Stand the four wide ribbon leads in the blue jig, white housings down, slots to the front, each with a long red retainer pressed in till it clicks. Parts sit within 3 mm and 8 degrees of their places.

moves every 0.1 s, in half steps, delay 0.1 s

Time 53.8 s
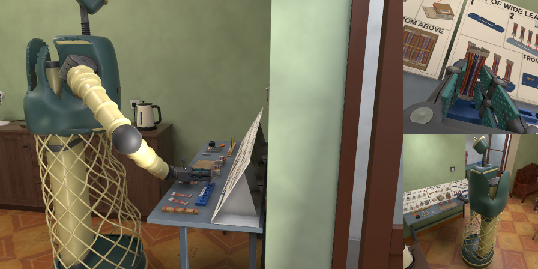C514 R506653656598499479479501402029e427583573

hold
R499498502
R494496503
R486492504499500502500
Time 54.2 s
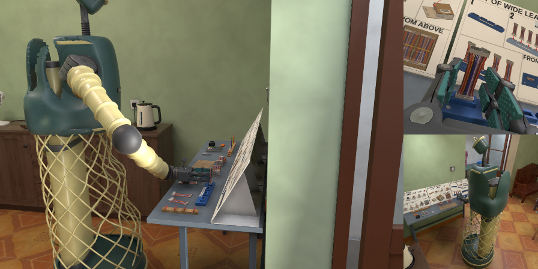C514 R506653656598499479479501402042e427583573

R474488508499500509500
R465486512502500517500
R463488515504500533500
R466490519505500547500
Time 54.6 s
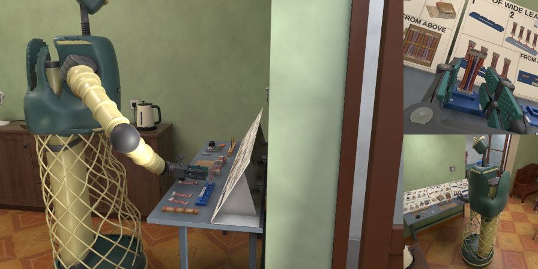C514 R500651657597510478478499402042e426582570

R470492519507498560500
R473498522507498567500
R473502522509498568500e509452480
R472504523511496569500
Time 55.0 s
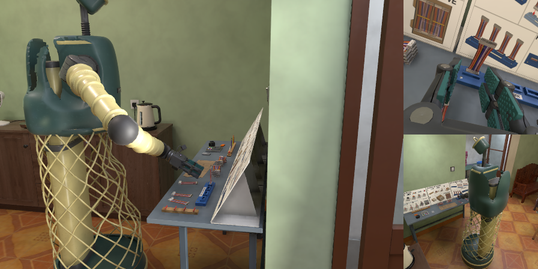C514 R495650661586546480480495402042e426572565

R471508522511494569500
R471512522511494569500
R473514522512494570500
R473516522513494568500e526470511
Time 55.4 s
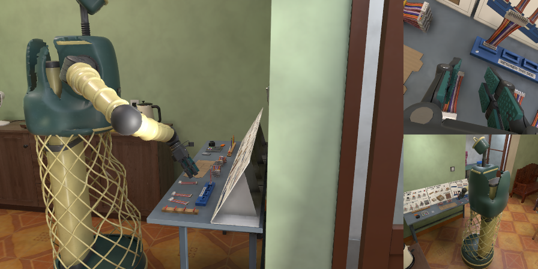C514 R487653666548587489488494401042e430562563

R477516519513494561500e524482514
R479514516511496553500e523490516
R486508512507498539500
R492506509505498524500
